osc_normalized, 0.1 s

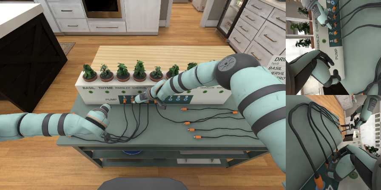R 555 19 842, 47 8 -88, -17 99 0, 7, tips 18 26 90, 15 52 91, 5 38 53. L 444 205 896, 29 57 -77, -89 45 0, 8, tips 14 -25 90, 15 -54 91, 5 -37 62. Base. Head 0 45. Camera 118 1 1411, 65 0 -76, 0 -100 0

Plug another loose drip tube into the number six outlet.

[-0.079, -0.001, 0.099, 0.000, 0.000, 0.000, 0.82, -0.015, -0.005, 0.003, 0.000, 0.000, 0.000, 0.000, 0.000, 0.015, -0.002, -0.001, 0.001, 0.000, 0.000, 0.000, 0.81, 0.000, 0.000, 0.000, 0.000, 0.000, 0.000, 0.000, 0.000, 0.000, 0.000, 0.000, 0.000, 0.000, 0.000]
